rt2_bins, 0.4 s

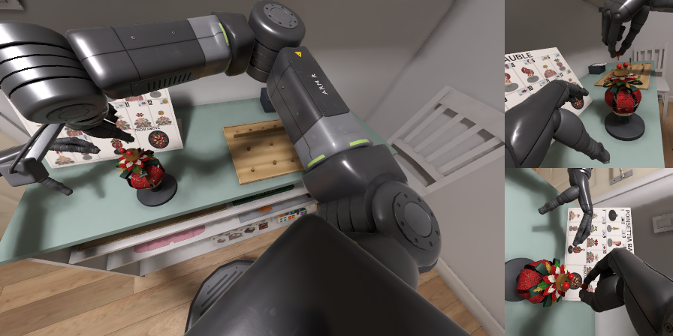R 490 -41 1025, 21 -42 -88, 87 49 -3, 2, tips 15 34 124, 16 58 125, 6 44 70, -10 40 62, -21 40 56. L 561 83 930, -39 -54 -74, -32 84 -45, 96, tips 15 12 123, 21 -106 124, 4 -106 125, -13 -107 122, -28 -104 102. Base. Head -43 49. Camera 101 -51 1305, 40 -44 -80, -67 -74 7

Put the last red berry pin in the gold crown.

0 128 127 115 134 123 132 255 128 128 128 128 128 128 128 128 128 128 128 128 128 128 128 128 128 128 128 128 128 0 128 128 128 128 128 128 128 128 128 128 128 128 128 128 128 128 128 128 128 128
